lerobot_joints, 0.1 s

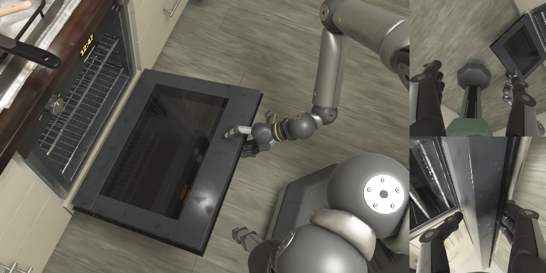R joints -20 61 -61 111 63 -40 -112, 314 -421 430, 68 -34 -65, -48 47 -74, 57, tips 0 -37 145, 23 36 147, 0 37 147, -23 38 147. L joints 143 -13 -135 60 -74 72 -119, 560 -22 998, 0 0 -100, 0 -100 0, 126, tips 0 76 145, 23 -74 147, 0 -74 147, -23 -74 147. Torso joints 482. Camera 692 -45 1578, -23 -34 -91, -91 40 8
{"right_j1.pos": -20.4, "right_j2.pos": 60.9, "right_j3.pos": -61.1, "right_j4.pos": 110.6, "right_j5.pos": 62.7, "right_j6.pos": -40.2, "right_j7.pos": -111.7, "right_grip.pos": 45, "right_thumb_x.pos": 0.0, "right_thumb_y.pos": -37.4, "right_thumb_z.pos": 144.7, "right_index_x.pos": 23.0, "right_index_y.pos": 36.2, "right_index_z.pos": 146.5, "right_middle_x.pos": 0.0, "right_middle_y.pos": 37.1, "right_middle_z.pos": 146.6, "right_ring_x.pos": -23.0, "right_ring_y.pos": 37.9, "right_ring_z.pos": 146.7, "left_j1.pos": 143.3, "left_j2.pos": -12.8, "left_j3.pos": -135.1, "left_j4.pos": 60.1, "left_j5.pos": -73.8, "left_j6.pos": 72.0, "left_j7.pos": -119.3, "left_grip.pos": 100, "left_thumb_x.pos": 0.0, "left_thumb_y.pos": 75.7, "left_thumb_z.pos": 144.9, "left_index_x.pos": 23.0, "left_index_y.pos": -74.1, "left_index_z.pos": 146.5, "left_middle_x.pos": 0.0, "left_middle_y.pos": -74.1, "left_middle_z.pos": 146.5, "left_ring_x.pos": -23.0, "left_ring_y.pos": -74.1, "left_ring_z.pos": 146.5, "t1.pos": 481.8}

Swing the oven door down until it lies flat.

{"right_j1.pos": -19.2, "right_j2.pos": 53.9, "right_j3.pos": -62.1, "right_j4.pos": 99.9, "right_j5.pos": 60.7, "right_j6.pos": -35.5, "right_j7.pos": -109.3, "right_grip.pos": 46, "right_thumb_x.pos": 0.0, "right_thumb_y.pos": -38.4, "right_thumb_z.pos": 144.7, "right_index_x.pos": 23.0, "right_index_y.pos": 37.2, "right_index_z.pos": 146.5, "right_middle_x.pos": 0.0, "right_middle_y.pos": 36.1, "right_middle_z.pos": 146.6, "right_ring_x.pos": -23.0, "right_ring_y.pos": 37.9, "right_ring_z.pos": 145.7, "left_j1.pos": 143.2, "left_j2.pos": -12.8, "left_j3.pos": -135.1, "left_j4.pos": 60.1, "left_j5.pos": -73.8, "left_j6.pos": 72.0, "left_j7.pos": -119.3, "left_grip.pos": 100, "left_thumb_x.pos": 0.0, "left_thumb_y.pos": 75.7, "left_thumb_z.pos": 144.9, "left_index_x.pos": 23.0, "left_index_y.pos": -74.1, "left_index_z.pos": 146.5, "left_middle_x.pos": 0.0, "left_middle_y.pos": -74.1, "left_middle_z.pos": 146.5, "left_ring_x.pos": -23.0, "left_ring_y.pos": -74.1, "left_ring_z.pos": 146.5, "t1.pos": 481.9}
